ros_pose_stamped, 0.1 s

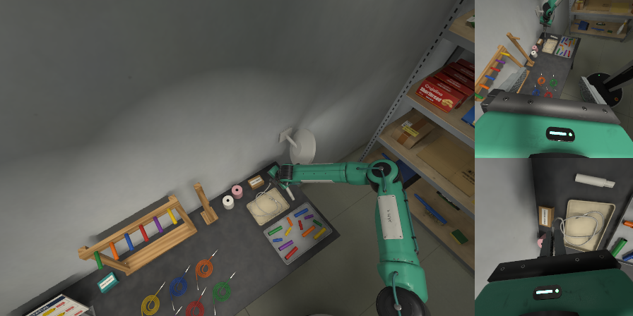R 465 -771 188, 31 -26 -91, -77 50 -41, 5. L 595 -15 644, -21 -76 -61, -83 48 -30, 110. Camera 438 -147 1379, 16 -51 -84, -98 -21 -6
right_pose: {position: {x: 0.4649, y: -0.7713, z: 0.1882}, orientation: {x: -0.462, y: 0.862, z: -0.194, w: 0.076}}
right_gripper: {position: 0.0049}
left_pose: {position: {x: 0.5954, y: -0.0149, z: 0.6441}, orientation: {x: 0.393, y: -0.808, z: 0.328, w: 0.292}}
left_gripper: {position: 0.1100}

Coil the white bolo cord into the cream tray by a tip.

right_pose: {position: {x: 0.4402, y: -0.7757, z: 0.1647}, orientation: {x: -0.454, y: 0.866, z: -0.194, w: 0.074}}
right_gripper: {position: 0.0004}
left_pose: {position: {x: 0.5956, y: -0.0149, z: 0.6440}, orientation: {x: 0.393, y: -0.807, z: 0.329, w: 0.292}}
